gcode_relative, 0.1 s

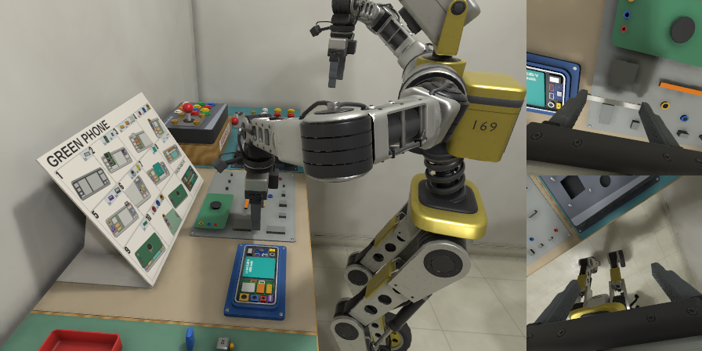R 299 -165 271, 0 0 -100, 0 -100 0, 110. L 367 286 44, 1 -1 -100, 30 -95 1, 80. Base. Camera 118 894 496, 32 -82 -47, -93 -37 2

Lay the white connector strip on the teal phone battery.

T2 G91 G1 X-10.8 Y20.5 Z0.0 A0.0 B0.0 C0.0 S71.0
